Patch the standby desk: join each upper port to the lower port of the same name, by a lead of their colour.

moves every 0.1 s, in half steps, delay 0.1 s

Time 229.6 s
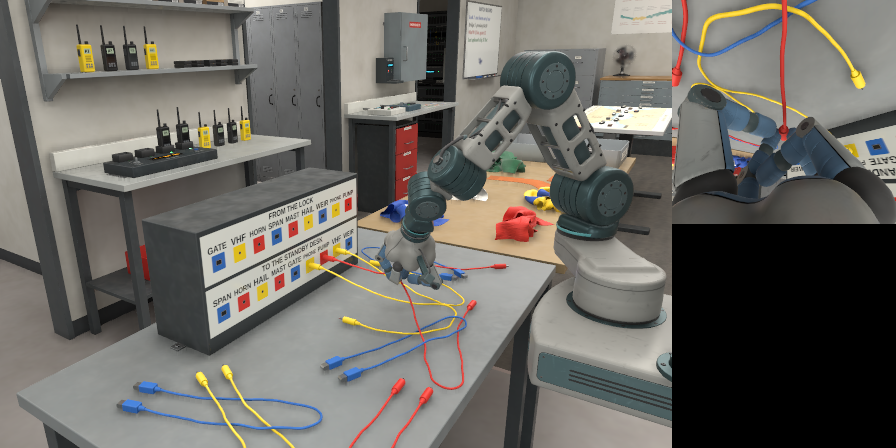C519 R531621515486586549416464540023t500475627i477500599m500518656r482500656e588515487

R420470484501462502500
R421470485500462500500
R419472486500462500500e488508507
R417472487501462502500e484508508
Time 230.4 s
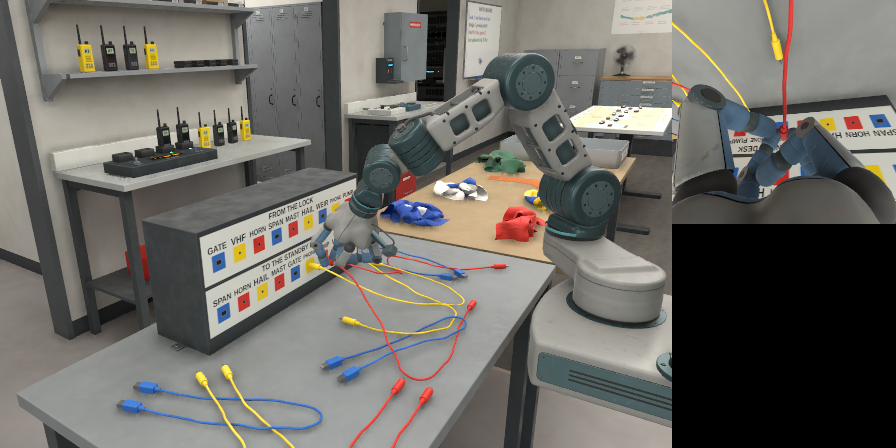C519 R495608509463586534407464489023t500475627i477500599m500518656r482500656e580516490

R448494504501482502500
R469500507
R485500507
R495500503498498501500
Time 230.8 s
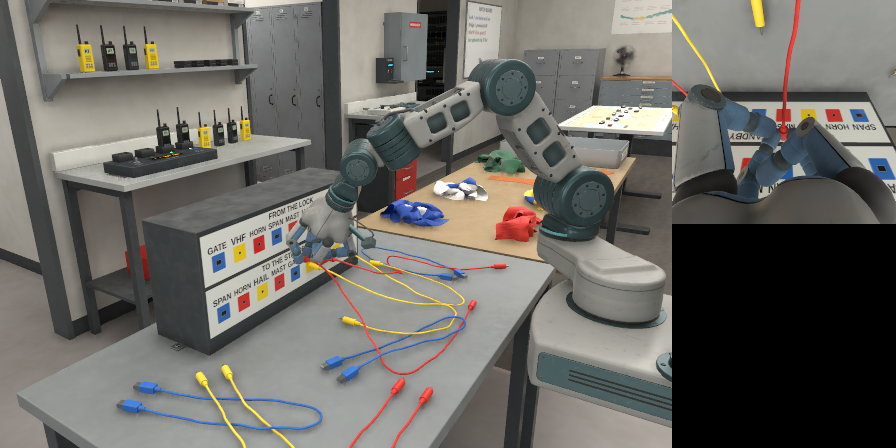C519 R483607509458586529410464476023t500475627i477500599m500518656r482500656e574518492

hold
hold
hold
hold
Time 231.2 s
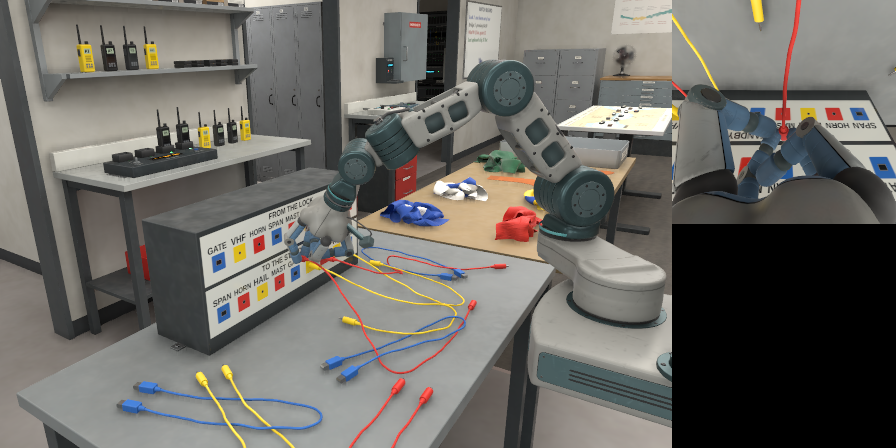C519 R482607510457586528410464475023t500475627i477500599m500518656r482500656e573518493

hold
R500512500501502502500
R498526501
R495548503501502502500
R493562507501504502500
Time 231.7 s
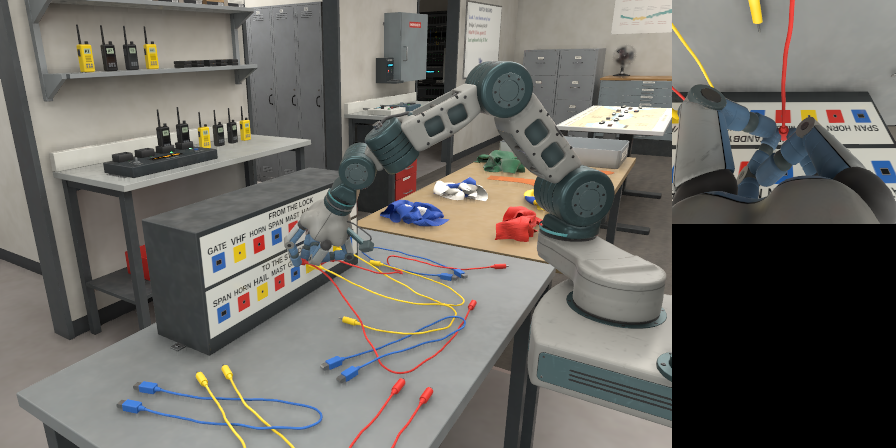C519 R482609510457586529410463476023t500475627i477500599m500518656r482500656e572519492

R491564508502504503500
R489552509
R486534511
R481518514
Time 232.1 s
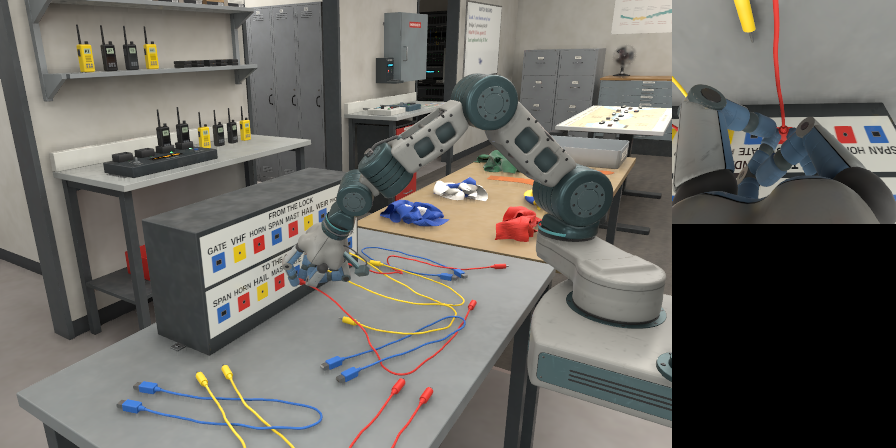C519 R480622512456585531410462477023t500475627i477500599m500518656r482500656e566525492

R481508514
R482500513
R485498509
R488498507
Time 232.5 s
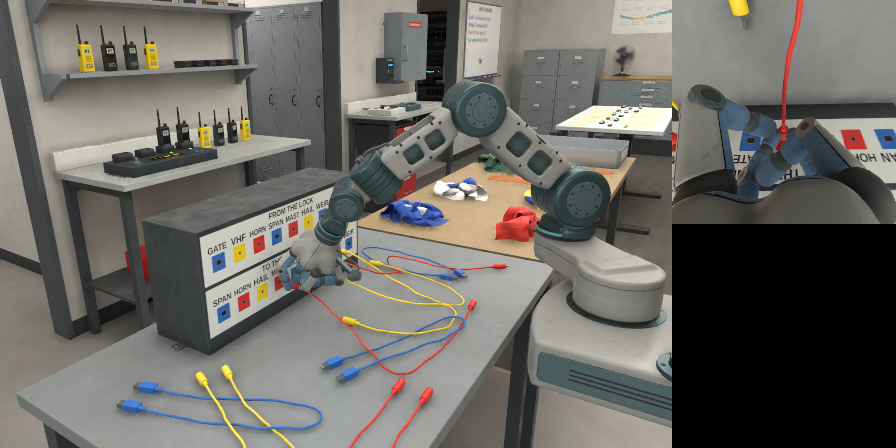C519 R476625515456585531410462478023t500475627i477500599m500518656r482500656e562528493

R494500506
R498500504501502502500
hold
hold
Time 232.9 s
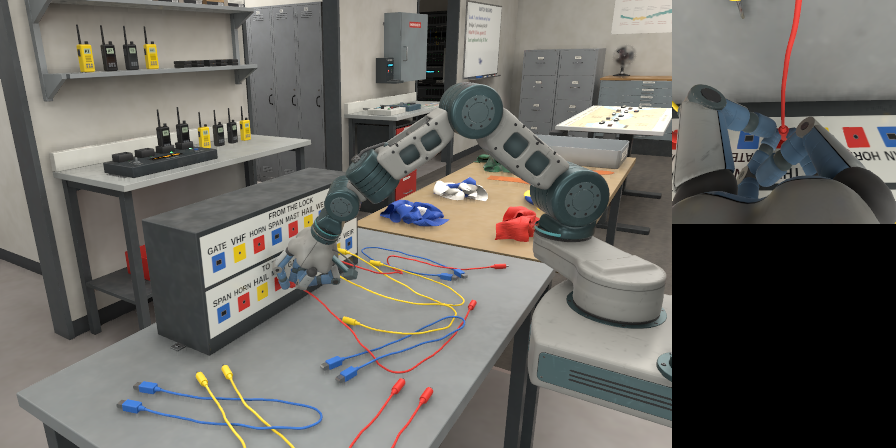C519 R475625515456584531410462478023t500475627i477500599m500517655r482500656e561528493

hold
hold
R496498505
R493498507
R491500508
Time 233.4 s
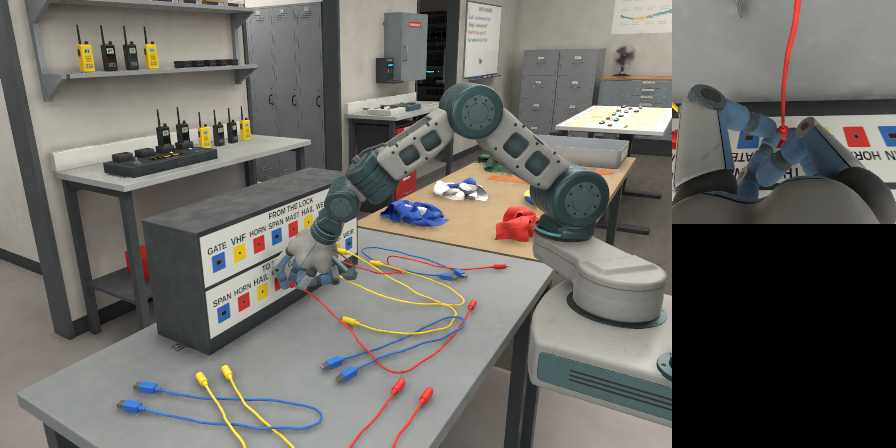C519 R474624515456584531410462478023t500475627i477500599m500517655r482500656e561528493

R493500507
hold
hold
R494500506
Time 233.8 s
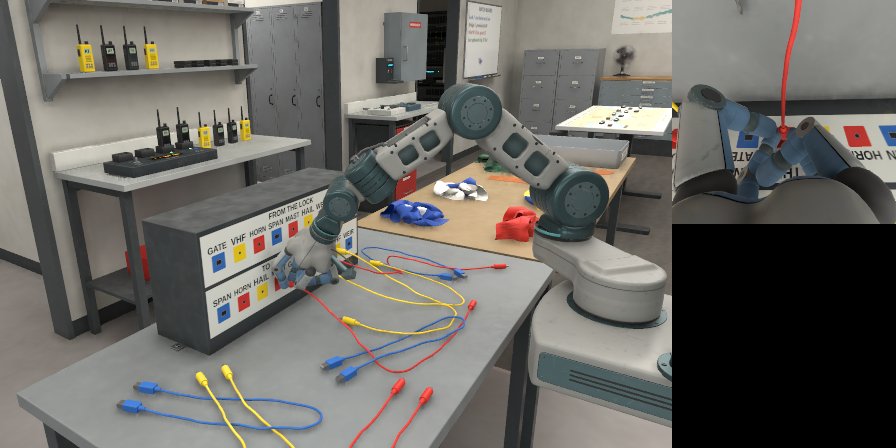C519 R474624516456584531410462478023t500475627i477500599m500517655r482500656e561529493

hold
R494502506
hold
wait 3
R494498506
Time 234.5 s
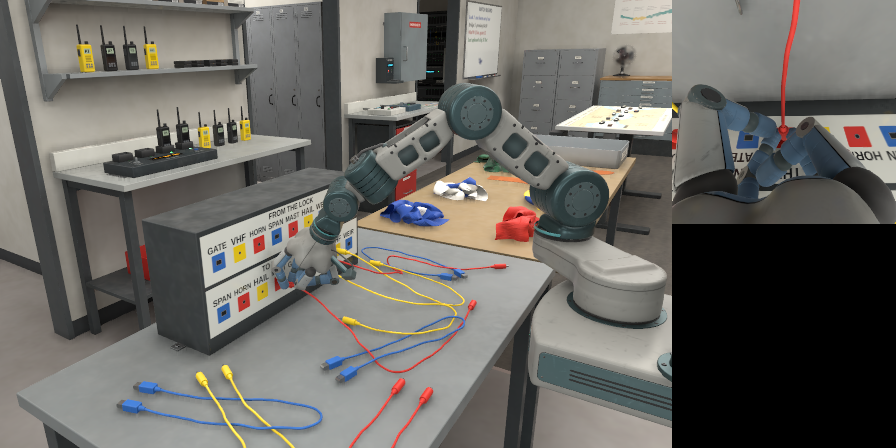C519 R474625516456584531410462478023t500475627i477500599m500517655r482500656e560529493

R493496507
hold
R494498506
hold
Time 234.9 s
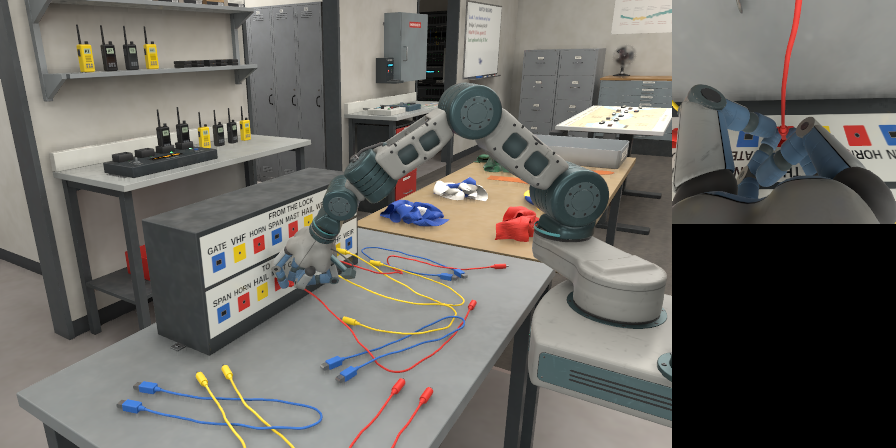C519 R474624516456584531410462478023t500475627i477500599m500517655r482500656e561529493

hold
R491500508
R488500512
hold
hold
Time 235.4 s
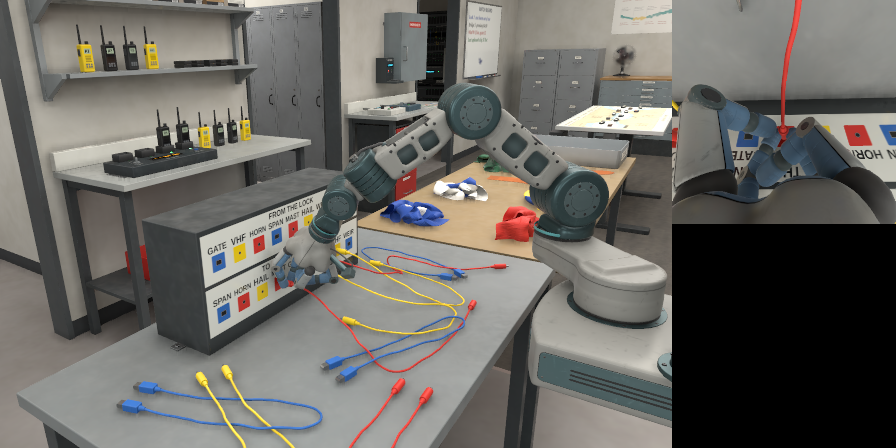C519 R474624516456585531410462478022t500475627i477500599m500517655r482500655e560529494

R493500507
R496502505
R498502501
R500502500
R500502500
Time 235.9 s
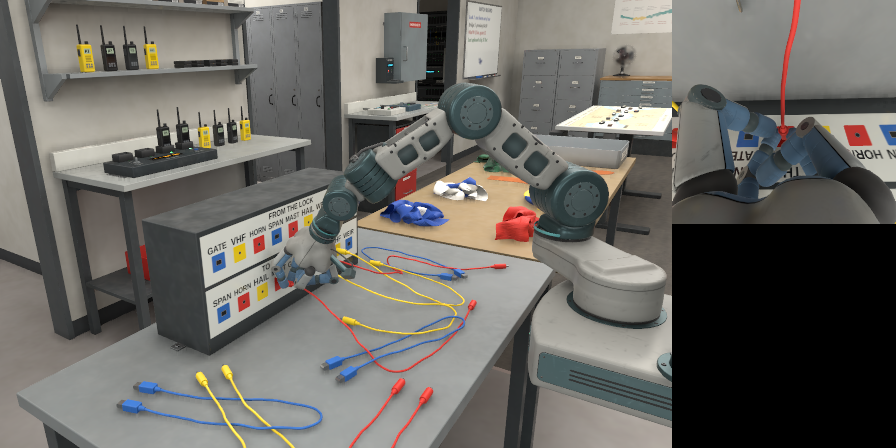C519 R474624516456584531410462478023t500475627i477500599m500517655r482500656e561529493

hold
hold
Rm500510499r490500499
hold
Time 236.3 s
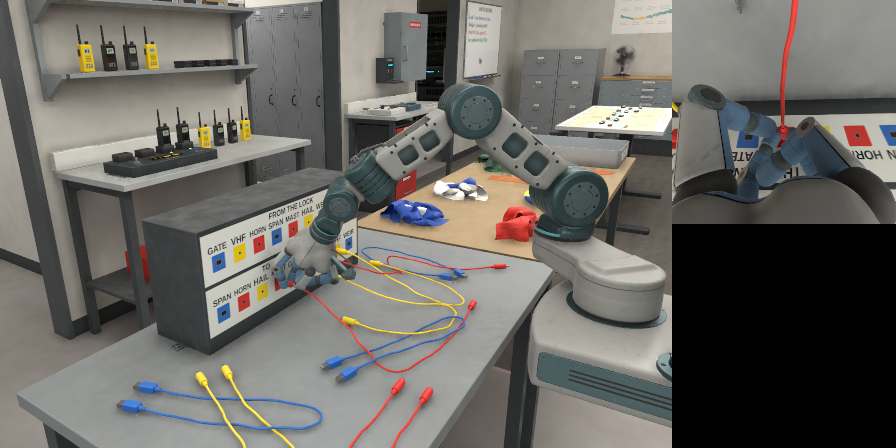C519 R474624516456584531410461478023t500475627i477500599m500517655r482500656e561528493

Rr490500498
Rm500511499r489500500
R502500499m500506502r496500502
Rm500502503r499500503
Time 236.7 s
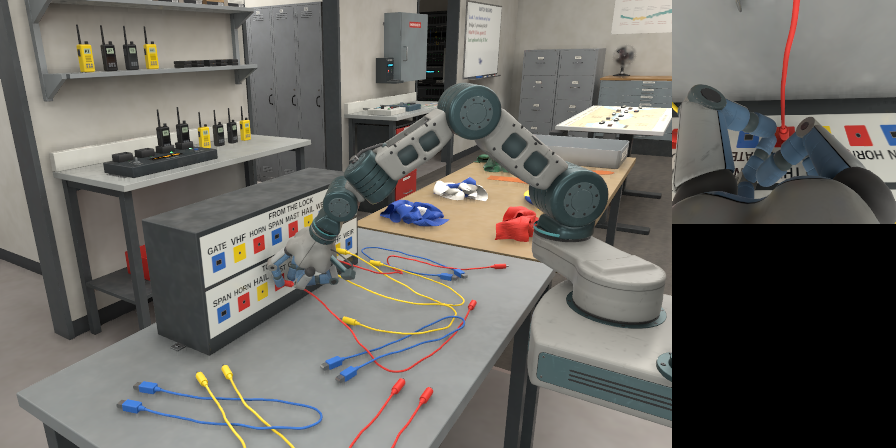C519 R474624516456584531410461478034t500475627i477500599m500529654r470500654e561529493

Rr502500503
Rm500498502
Rr502500501
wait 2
R503502498502498499500e502506499
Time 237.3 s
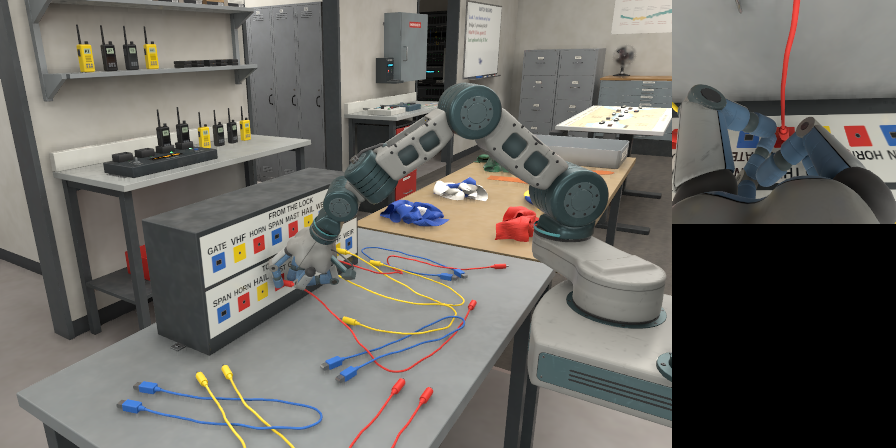C519 R474624516456584531410461478035t500475627i477500599m500529657r471500658e561528493

R507504496e511506498
R514506492500498500500e508502498
R515508486500496500500
R513506490500496500500
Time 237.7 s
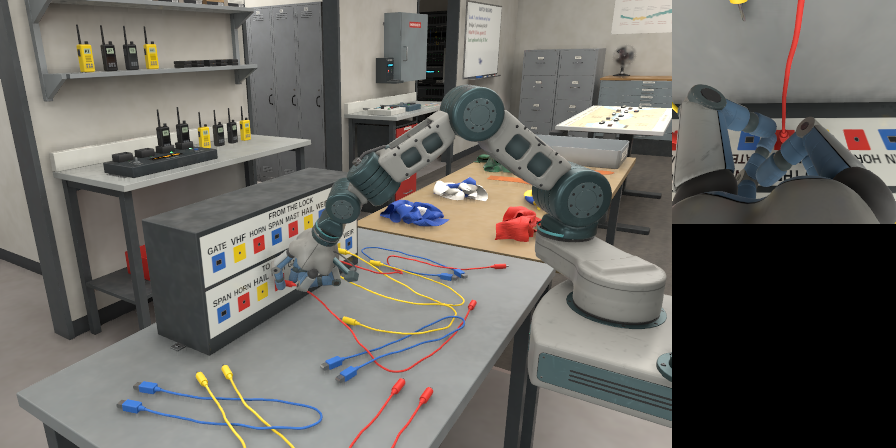C519 R475625515456584531411462477034t500475627i477500599m500529657r472500658e562529493

R509504495
hold
hold
hold
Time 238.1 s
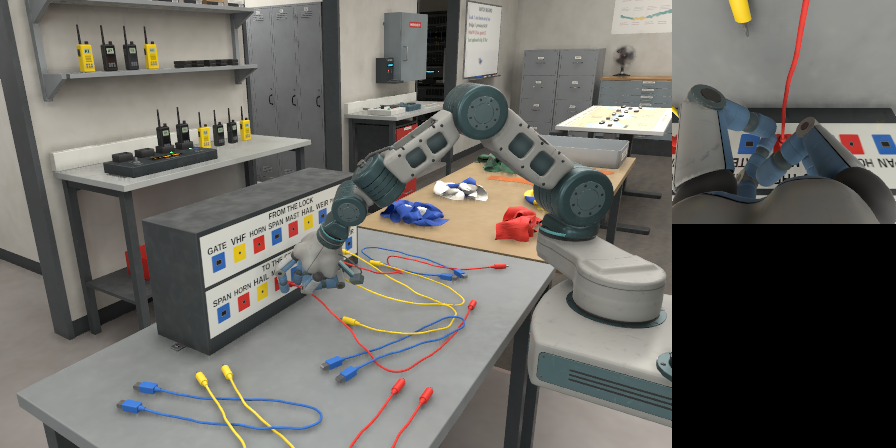C519 R477626513455584530411462475034t500475627i477500599m500529657r472500658e563529493

Rm500490501r510500501
Rm500484496r518500495
Rm500483495r518500494
Rm500481492r520500491
Rm500483492r518500490
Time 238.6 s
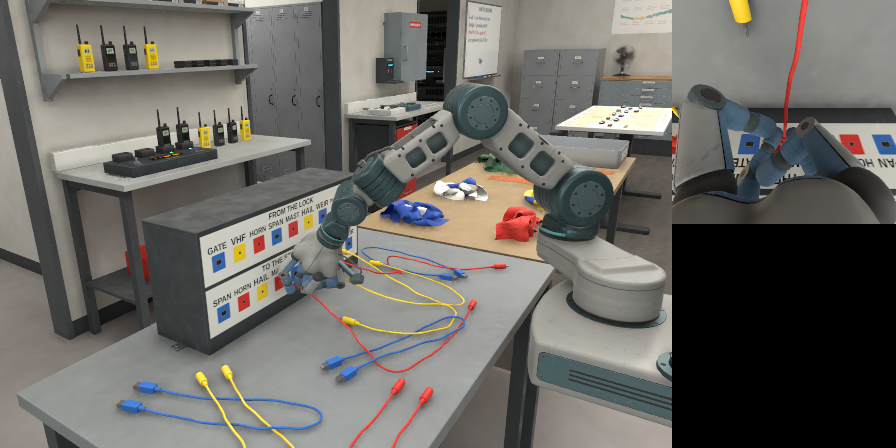C519 R477626513455584530411462475020t500475627i477500599m500515654r487500654e563529493

Rm500482491r519500489
Rm500481488r520500487
Rm500482489r519500487
Rm500483489r517500488
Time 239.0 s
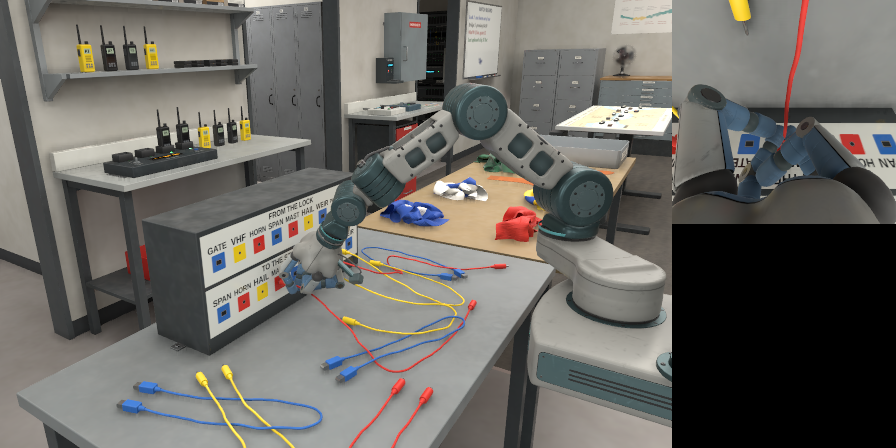C519 R477626514455584530411462475016t500475627i477500599m500511654r491500653e563529493

hold
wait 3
R500502500
R499506503
R496504505
